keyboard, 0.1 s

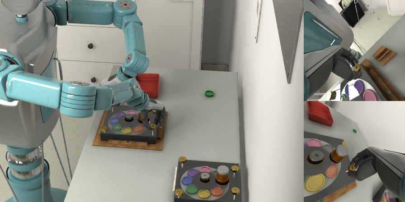R -6 1090 1426, 0 100 -1, 82 0 57, 16, tips 15 32 124, 23 63 125, 6 62 124. L -158 1089 1572, 0 100 -1, 98 0 -21, 27, tips 15 -26 124, 24 -68 125, 7 -68 125. Base. Camera 1150, 0 57 82, 100 1 0

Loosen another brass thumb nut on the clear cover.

R> q6 x14 L> e6 thumb 0 1 0
